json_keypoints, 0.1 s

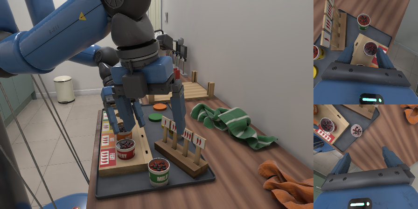R 412 -400 209, 17 4 -98, 84 -53 12, 94. L 375 -210 108, 20 -64 -74, -96 -29 0, 67. Base. Camera 345 -754 400, 19 90 -39, 98 -21 -1
{"right": {"points": [391.0, -405.5, 326.9, 364.2, -369.9, 201.7, 459.5, -430.8, 215.9]}, "left": {"points": [351.8, -133.1, 197.6, 333.6, -222.5, 108.3, 417.2, -196.8, 108.3]}, "base": [0.0, 0.0, 0.000]}

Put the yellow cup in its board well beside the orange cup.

{"right": {"points": [391.2, -404.8, 327.0, 364.4, -369.4, 201.8, 459.7, -430.3, 216.1]}, "left": {"points": [372.4, -96.9, 211.3, 361.3, -186.5, 121.0, 442.4, -153.7, 120.9]}, "base": [0.1, 0.2, 0.000]}
